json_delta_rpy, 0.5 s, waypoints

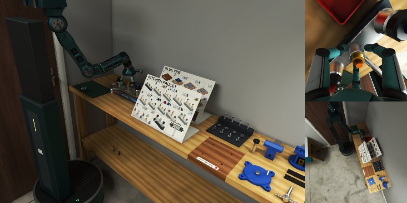R 472 -226 92, -9 -6 -99, -99 -11 10, 50, tips 0 -32 152, 28 16 152, -30 17 152. Base. Camera -791 -1238 791, 76 47 -45, 55 -83 5

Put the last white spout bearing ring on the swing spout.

{"arm": {"position": {"x": 0.2, "y": 0.5, "z": 40.4}, "rotation": {"roll": 3.2, "pitch": -4.6, "yaw": -0.5}, "grip": 0.33, "thumb": {"thumb_x": 0.0, "thumb_y": 0.5, "thumb_z": -0.2}, "index": {"index_x": -0.1, "index_y": -0.1, "index_z": -0.2}, "middle": {"middle_x": 1.1, "middle_y": -0.6, "middle_z": 0.4}}}
